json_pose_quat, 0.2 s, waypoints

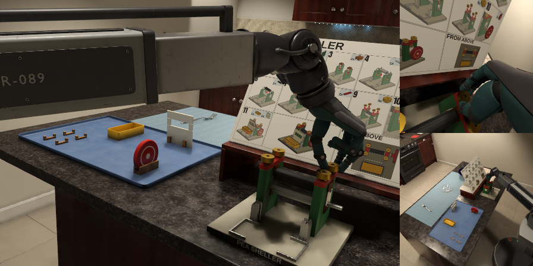R 727 -246 143, -1 1 -100, 79 -62 -1, 16, tips 11 32 121, 24 63 122, 6 64 122, -8 29 70, -16 30 60. Base. Camera 88 -541 381, 67 69 -29, 73 -68 7
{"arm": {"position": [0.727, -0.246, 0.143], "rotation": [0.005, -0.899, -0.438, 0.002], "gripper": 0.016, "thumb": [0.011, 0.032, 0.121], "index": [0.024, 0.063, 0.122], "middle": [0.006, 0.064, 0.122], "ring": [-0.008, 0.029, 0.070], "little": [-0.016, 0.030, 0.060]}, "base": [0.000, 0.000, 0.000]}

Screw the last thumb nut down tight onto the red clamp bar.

{"arm": {"position": [0.728, -0.247, 0.143], "rotation": [0.001, -0.984, -0.177, 0.004], "gripper": 0.002, "thumb": [0.020, 0.056, 0.110], "index": [0.022, 0.052, 0.119], "middle": [0.006, 0.052, 0.117], "ring": [-0.008, 0.028, 0.065], "little": [-0.016, 0.030, 0.058]}, "base": [0.001, 0.000, 0.000]}
